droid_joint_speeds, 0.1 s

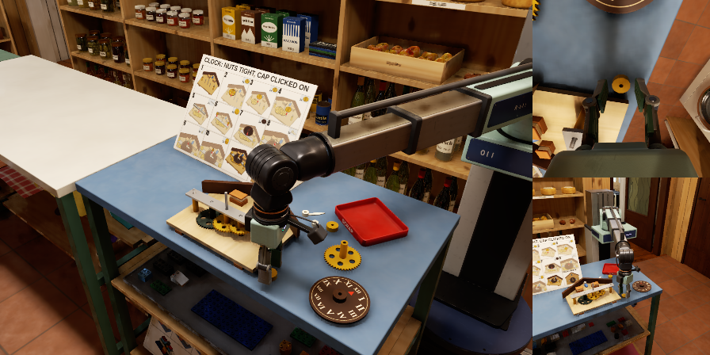R joints 22 90 178 178 0 -90 -125, 809 -301 27, 0 0 -100, 97 24 0, 40. Torso joints 584. Base. Camera 1303 66 621, -67 -52 -53, -61 79 0

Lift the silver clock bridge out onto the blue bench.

[0.04, 0.26, 0.005, 0.005, 0.00, -0.26, 0.04, 0.58, 0.000, 0.000, 0.000, 0.00]
